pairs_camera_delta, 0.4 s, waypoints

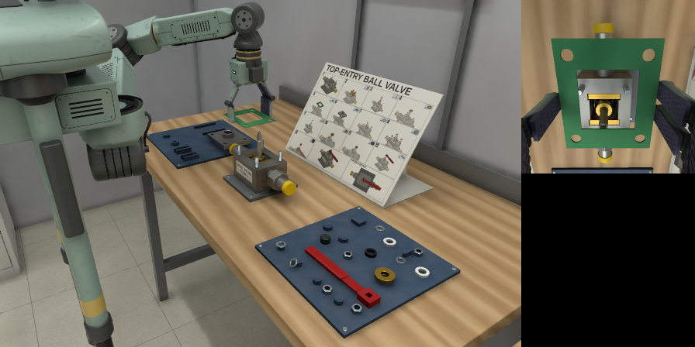R -30 -157 1101, 0 88 47, 85 -24 46, 95. Base. Camera 534, 0 -89 -46

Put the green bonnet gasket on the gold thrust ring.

position x=+27 y=+40 z=-44 rotation rx=-0.6 ry=+0.1 rz=-0.1 grip=-3 | base forward=+0 left=+0 turn_left=+0.0
